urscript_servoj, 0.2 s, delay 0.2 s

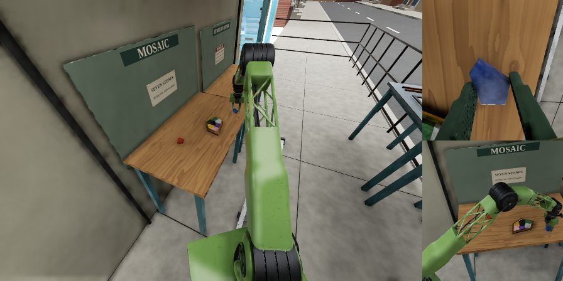R joints 16 57 72 0 51 4, 1014 -275 907, 0 0 -100, -34 -94 0, 41. Torso joints 685. Base. Head -14 44. Camera 19 175 1610, 70 -17 -70, -24 -97 0
servoj([0.2814, 0.9973, 1.2529, 0.0043, 0.8876, 0.0627])
rq_move(155)
set_torso([0.685])
set_base([0.000, 0.000, 0.0000])
set_head([-0.2432, 0.7689])

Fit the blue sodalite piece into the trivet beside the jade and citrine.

servoj([0.2314, 0.9634, 1.3296, 0.0023, 0.8489, -0.5121])
rq_move(168)
set_base([0.000, 0.000, -0.0003])
set_head([-0.2443, 0.7690])
